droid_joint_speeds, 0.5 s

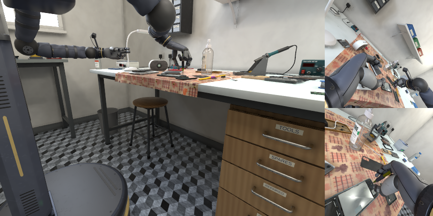R joints 46 15 -64 83 0 -101 98, 598 -129 816, 14 -11 -98, 67 -72 18, 22, tips 14 28 124, 24 66 126, 6 66 125, -10 40 66, -22 39 60. L joints -17 27 7 103 121 -36 -3, 470 230 905, 29 -96 0, -96 -29 0, 35, tips 15 -22 124, 24 -72 125, 6 -72 125, -10 -40 66, -22 -39 59. Torso joints 703. Base. Camera -69 -724 856, 63 72 -29, 75 -66 0

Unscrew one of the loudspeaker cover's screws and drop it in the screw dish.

[0.00, 0.00, 0.00, 0.00, 0.00, 0.00, 0.00, 0.95, 0.001, 0.014, 0.002, 0.000, -0.020, 0.000, 0.000, -0.020, 0.002, 0.000, 0.000, 0.000, 0.000, 0.000, 0.000, 0.00, 0.00, 0.00, 0.00, 0.00, 0.00, 0.00, 0.64, 0.000, 0.000, 0.000, 0.000, 0.000, 0.000, 0.000, 0.000, 0.000, 0.000, 0.000, 0.000, 0.000, 0.000, 0.000, 0.000, 0.000, 0.000, 0.000]
